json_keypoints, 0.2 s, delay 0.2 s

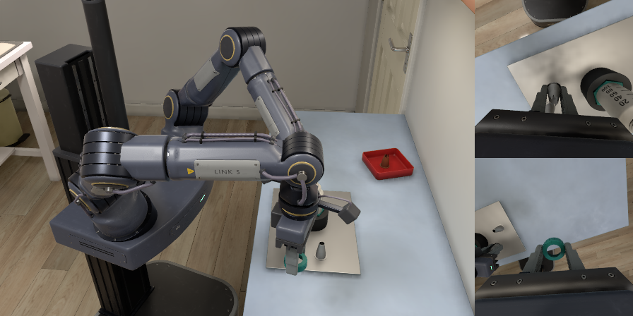R 565 -254 212, 0 0 -100, 5 -100 0, 40. L 497 -25 53, 0 0 -100, 13 99 0, 23. Base. Camera 734 -828 843, -37 74 -56, 91 42 -3
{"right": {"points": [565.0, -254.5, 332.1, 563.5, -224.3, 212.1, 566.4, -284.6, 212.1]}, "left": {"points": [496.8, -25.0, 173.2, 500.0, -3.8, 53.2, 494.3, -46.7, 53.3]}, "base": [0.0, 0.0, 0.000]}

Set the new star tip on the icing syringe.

{"right": {"points": [565.0, -254.3, 332.2, 563.8, -228.9, 212.2, 566.2, -279.5, 212.2]}, "left": {"points": [499.6, 12.4, 264.5, 502.3, 30.6, 144.5, 497.3, -6.3, 144.6]}, "base": [-0.1, -0.1, 0.000]}
